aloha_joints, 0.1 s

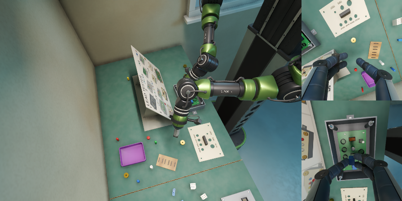R joints -58 -26 99 -41 -64 -100, 246 -77 82, -2 -4 -100, -99 12 2, 10, tips 0 -14 146, 12 13 147, -12 13 147. L joints -26 -9 101 -39 -81 -104, 421 131 168, 0 0 -100, 68 73 0, 20, tips 0 19 145, 12 -18 146, -12 -18 147. Torso joints 832. Base. Camera 592 390 926, -12 -51 -85, -92 38 -9
[-0.452, -0.150, 1.754, -0.675, -1.408, -1.821, 0.16, 0.000, 0.019, 0.145, 0.012, -0.018, 0.146, -0.012, -0.018, 0.147, -1.017, -0.446, 1.730, -0.710, -1.112, -1.747, 0.08, 0.000, -0.014, 0.146, 0.012, 0.013, 0.147, -0.012, 0.013, 0.147, 0.832, 0.000, 0.000, 0.000]

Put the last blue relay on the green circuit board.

[-0.452, -0.151, 1.754, -0.675, -1.408, -1.820, 0.16, 0.000, 0.019, 0.145, 0.012, -0.018, 0.146, -0.012, -0.018, 0.147, -1.045, -0.409, 1.622, -0.720, -1.045, -1.710, 0.00, 0.000, -0.009, 0.143, 0.012, 0.008, 0.145, -0.012, 0.008, 0.145, 0.832, 0.000, 0.000, 0.000]
